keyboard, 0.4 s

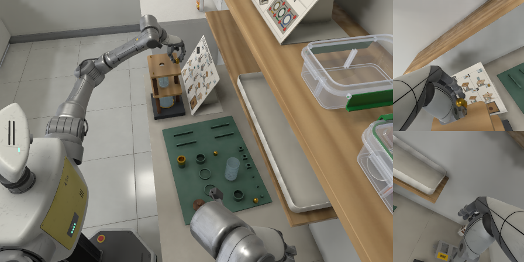R 146 671 174, 0 100 0, 100 0 1, 104, tips 9 -10 133, 25 112 135, 7 113 135, -11 113 131. L -94 832 1119, 2 100 3, -89 3 -45, 14, tips 16 -35 134, 26 -65 135, 6 -64 135, -11 -46 60. Base. Camera 1200, 0 78 62, 100 0 0

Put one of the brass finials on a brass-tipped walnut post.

L> a13 f14 w37 x13
